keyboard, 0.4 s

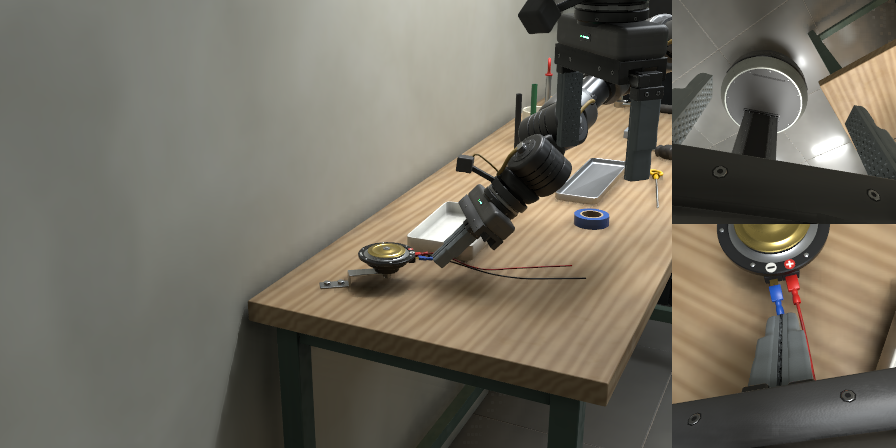R 149 541 1268, -71 71 1, -9 -10 99, 1. L 241 231 789, 0 100 0, -26 0 96, 110. Camera 580, -1 35 94, 100 3 0

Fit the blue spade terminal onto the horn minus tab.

R> a10 r1 j1 x1 L> s1
